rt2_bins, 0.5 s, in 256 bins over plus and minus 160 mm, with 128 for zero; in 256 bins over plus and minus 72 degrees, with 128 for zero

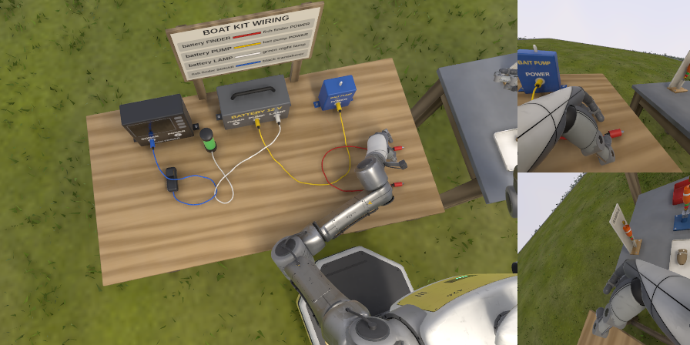R 597 -417 304, 80 45 -40, 22 -84 -50, 16, tips 16 28 122, 17 74 124, 7 47 80, -11 43 72. L 546 -168 33, -12 -65 -75, -98 18 0, 16, tips 16 -28 122, 17 -73 123, 7 -47 80, -11 -43 71. Base. Camera 304 405 1257, 25 -9 -97, -33 -94 0

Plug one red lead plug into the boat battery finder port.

0 128 128 128 128 128 128 215 128 128 128 128 128 128 128 128 128 128 128 128 126 113 106 129 128 129 215 128 128 128 128 128 128 128 128 128 128 128 128 128 128 128
